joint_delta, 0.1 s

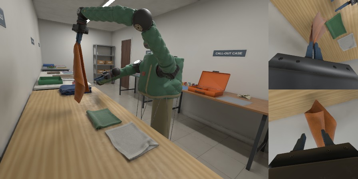R joints 57 42 -63 144 5 -101 71, 641 -112 1059, 94 0 -34, 0 100 0, 53. L joints 126 17 -97 83 112 -93 106, 787 -74 1364, 22 1 -98, -64 76 -13, 5. Torso joints 630. Base. Camera 984 1009 1264, -55 -80 -24, -83 55 6

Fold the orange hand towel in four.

R498499502501510495501503 L511503489508502520574495 B500500500
